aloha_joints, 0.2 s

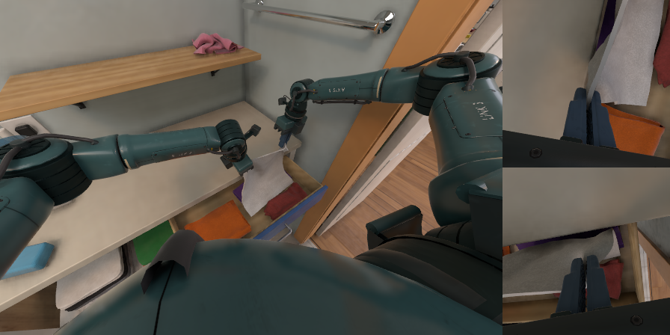R joints 99 49 -120 79 -72 63 7, 536 -317 965, 5 15 -99, 28 -95 -13, 4. L joints 83 -1 -99 82 -116 69 13, 481 -124 964, 34 -18 -92, -92 -26 -29, 3. Torso joints 473. Base. Head -20 49. Camera 103 -27 1398, 62 -23 -75, -34 -94 0
[1.448, -0.012, -1.721, 1.432, -2.028, 1.198, 0.221, 0.03, 1.734, 0.861, -2.089, 1.371, -1.250, 1.106, 0.119, 0.04, 0.473, 0.000, 0.000, 0.000, -0.350, 0.849]

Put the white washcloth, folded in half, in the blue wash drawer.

[1.443, -0.019, -1.735, 1.418, -2.053, 1.189, 0.222, 0.01, 1.713, 0.841, -2.084, 1.339, -1.245, 1.097, 0.107, 0.04, 0.473, 0.000, 0.000, 0.000, -0.350, 0.848]
